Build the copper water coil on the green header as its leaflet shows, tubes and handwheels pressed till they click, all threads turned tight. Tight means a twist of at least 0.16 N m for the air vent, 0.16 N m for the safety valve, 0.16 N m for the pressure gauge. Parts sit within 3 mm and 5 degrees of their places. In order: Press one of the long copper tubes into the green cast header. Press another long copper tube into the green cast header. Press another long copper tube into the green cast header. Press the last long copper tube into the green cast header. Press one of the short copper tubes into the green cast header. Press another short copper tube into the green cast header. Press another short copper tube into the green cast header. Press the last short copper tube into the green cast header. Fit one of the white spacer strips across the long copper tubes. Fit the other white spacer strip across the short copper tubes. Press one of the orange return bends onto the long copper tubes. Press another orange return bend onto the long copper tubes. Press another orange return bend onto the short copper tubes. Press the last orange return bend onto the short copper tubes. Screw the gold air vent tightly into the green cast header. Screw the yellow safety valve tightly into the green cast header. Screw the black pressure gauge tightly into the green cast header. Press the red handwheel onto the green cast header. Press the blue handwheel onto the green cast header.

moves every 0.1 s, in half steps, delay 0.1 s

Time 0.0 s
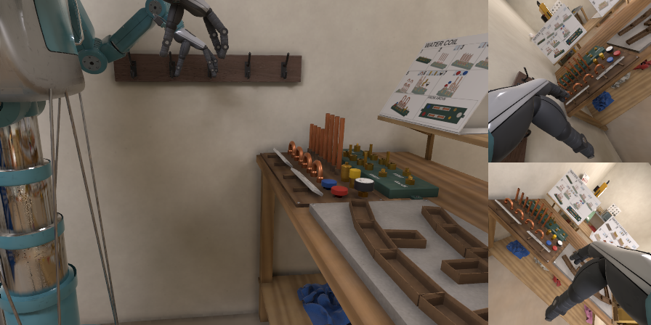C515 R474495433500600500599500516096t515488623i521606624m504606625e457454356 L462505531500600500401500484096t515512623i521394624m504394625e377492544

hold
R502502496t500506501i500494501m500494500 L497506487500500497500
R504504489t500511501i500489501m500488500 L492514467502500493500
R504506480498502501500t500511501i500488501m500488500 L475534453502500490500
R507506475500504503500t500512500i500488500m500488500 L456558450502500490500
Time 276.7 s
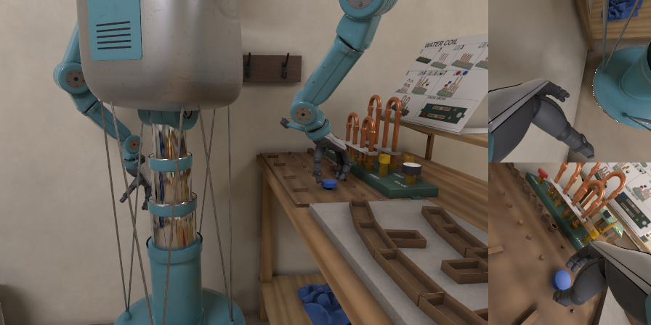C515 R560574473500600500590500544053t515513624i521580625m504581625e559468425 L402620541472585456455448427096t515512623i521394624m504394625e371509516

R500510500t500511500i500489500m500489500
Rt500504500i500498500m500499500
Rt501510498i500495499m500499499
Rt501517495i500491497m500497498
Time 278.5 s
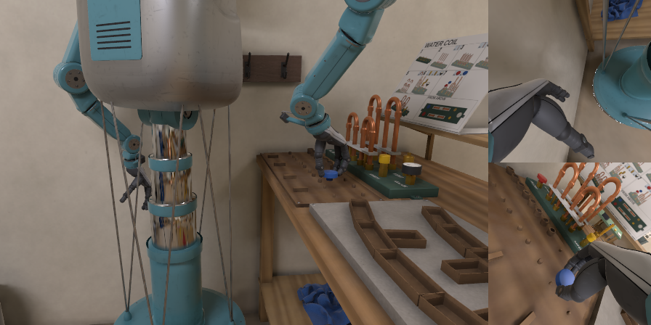C515 R560568474500600500590500544034t515522624i521571626m504571625e562463426 L402620541472585456455448427096t515512623i521394624m504394625e371509516

R532414560500498500500t501516496i500490497m500494498
R538426570500494500500t502518496i499489497
R543438579500490500500t502519496i499489497m500493498
R546448585500490500500t501513497i499492498m501495498
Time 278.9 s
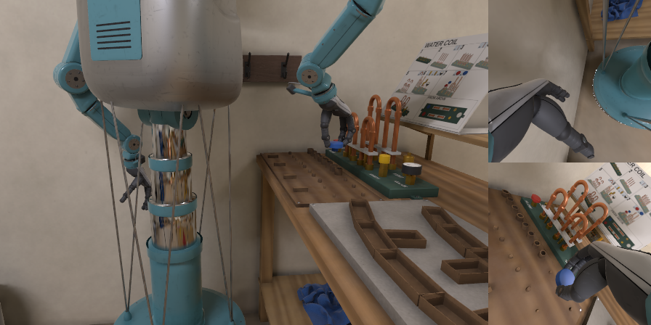C515 R566550486500600500589500545034t515522624i521570625m504571625e568449430 L402620541472585456455448428096t515512623i521394624m504394625e371509516

R547454589500492500500
R549462592500492500500
R551466594502492499500m500496499
R551470594502492499500
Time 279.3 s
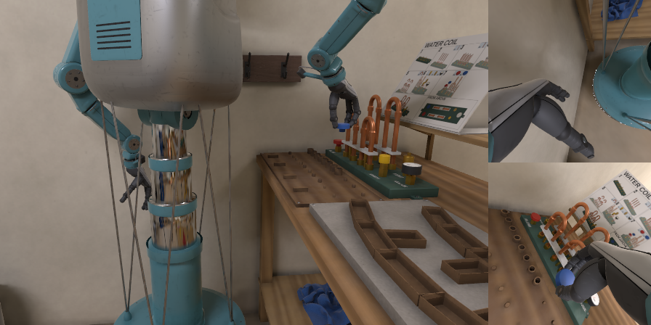C515 R575540504500600500586500551034t515522624i521570625m504571625e569452432 L402620541472585456455448427096t515512623i521394624m504394625e371509516

R549470595500492500500
R549470595500492500500
R549470595500492500500
R551470594500492500500t501514497m500495499
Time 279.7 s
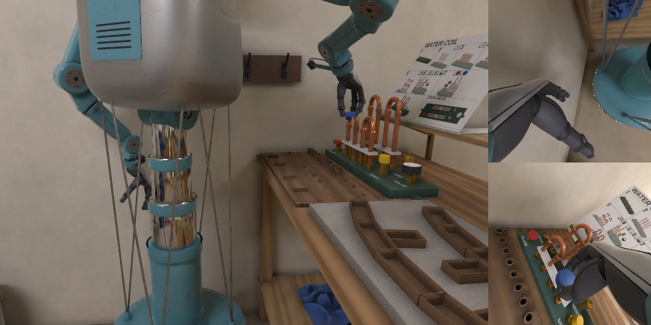C515 R586534524500600500583500556034t515522624i521570625m504571625e568467439 L402620541472585456455448427096t515512623i521394624m504394625e371509516

R551470594502492499500t501513498
R551470594500492497500t501515497i500491498
R551472594500492497500t501517496i500490497m501494498
R549470595502492499500t502519495i500489497e506508598
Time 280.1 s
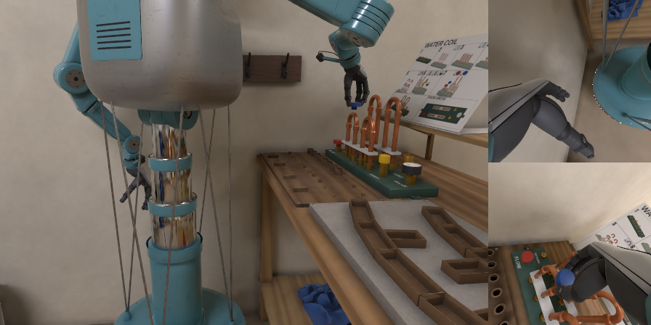C515 R596527544500600500580500560034t515522624i521570625m504571625e569477456 L402620541472585456455448427096t515512623i521394624m504394625e371509516

R549472592500492500500
R550476590502494499500
R546490585502494499500t501518496m500493498
R535526567500494497500
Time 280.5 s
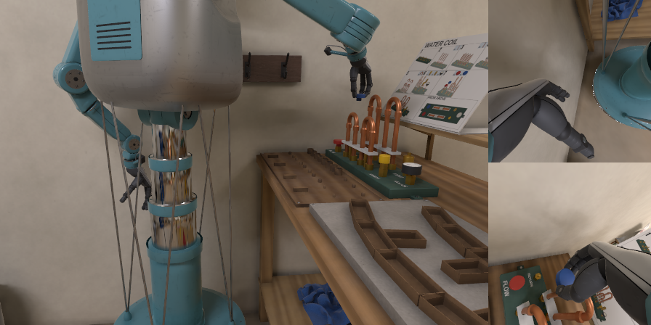C515 R606522564499600500576501564034t515522624i522570625m504572625e569477477 L402620541472585456455448427096t515512623i521394624m504394625e371509516

R524564545
R515592524
R508598509502500499500
R504584502
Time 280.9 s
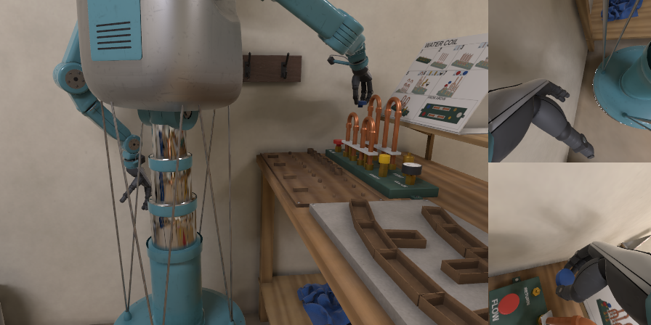C515 R612532575500600499575500567034t515522624i522570625m504571625e564479492 L402620541472585456455448427096t515512623i521394624m504394625e371509516

R502562499
R499534498
Rt501512498i499492499m500495499
hold
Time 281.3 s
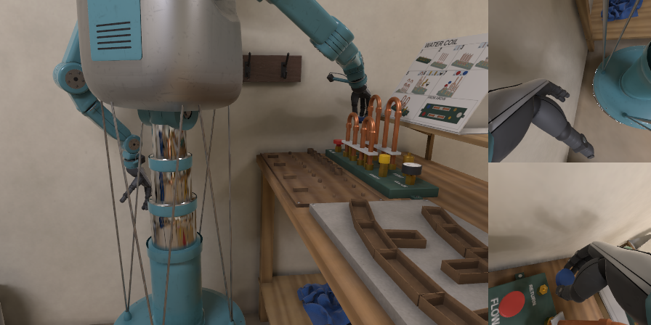C515 R612545575500600500574500567034t515522624i522570625m504571625e561482496 L402620541472585456455448427096t515512623i521394624m504394625e371509516

hold
Rt501513497
R500506500 L500506500
R500518500e495526504 L499518498e503518497
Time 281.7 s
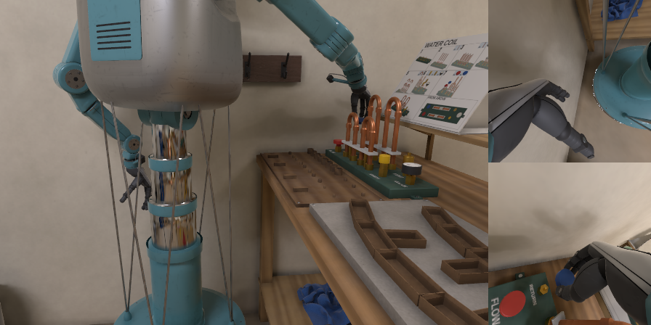C515 R612545575500600500574500567034t515522624i521570625m504571625e561482496 L402620541472585456455448427096t515512623i521394624m504394625e371509516

R500536500498500501500e491552505 L499534498e505534496
R500552500e490566506 L499548498e507546499
R501556502e488564508 L500554500e513548502
R500550500e491562502 L500548500e510544502
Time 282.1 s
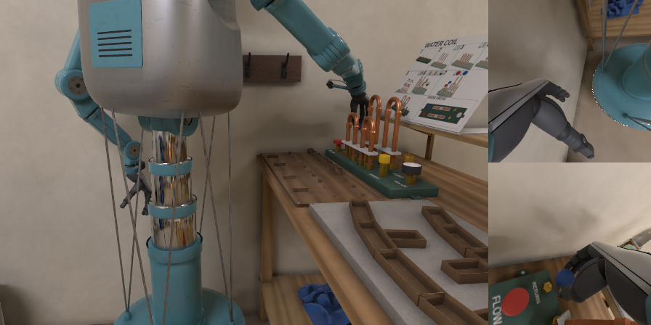C515 R612552575500600499575501567034t515522624i521570626m504571625e559491497 L402627540472585456455448428096t515512623i521394624m504394625e372515516

R502540499e494558500 L501542502e504542499
R500532500e496558498 L500536500e502538496
R500520500e496552498 L501522502e496530493
R501504502e496528498
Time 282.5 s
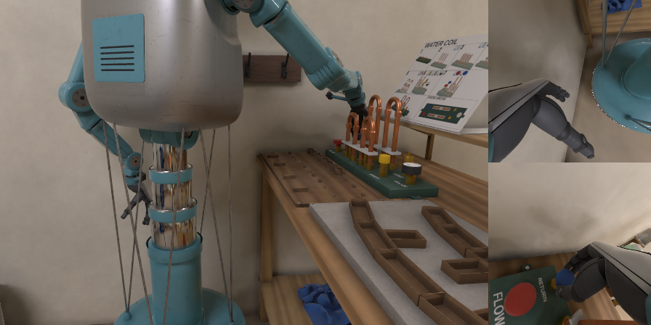C515 R612562575500600499575501567034t515522624i521570626m504571625e557503497 L402636540472585456455448428096t515512623i521394624m504394625e374524516

Re497508500
hold
L500502500
hold
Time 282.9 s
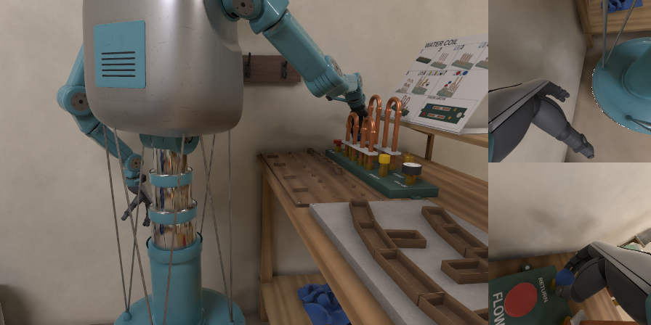C515 R612562575500600500575500567034t515522624i521570626m504571625e557507497 L402637541472585456455448427096t515512623i521394624m504394625e373525515

R500502500
R500502500503500500500
R498504501
R500506500
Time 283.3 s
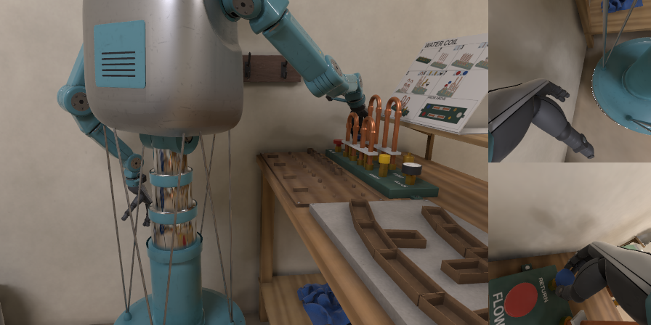C515 R612562575500600500574500567034t515522624i521570626m504571625e557507497 L402637541472585456455448427096t515512623i521394624m504394625e373525515

R500506500
R500506500
R498506501
R498508501
